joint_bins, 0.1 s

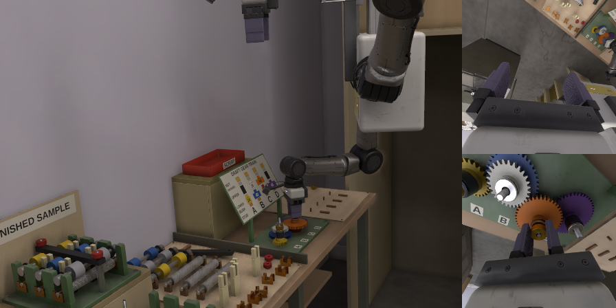R joints -4 20 -32 114 15 -99 17, 307 -158 77, 0 0 -100, 34 -94 0, 25. L joints 12 125 12 104 130 -103 19, 327 461 729, 0 0 -100, 0 -100 0, 94. Torso joints 498. Base. Camera 173 1678 756, 18 -95 -23, -98 -17 -7

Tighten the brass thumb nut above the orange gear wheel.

123 117 139 128 118 126 156 1 128 128 128 128 128 128 128 255 128 128 128 128
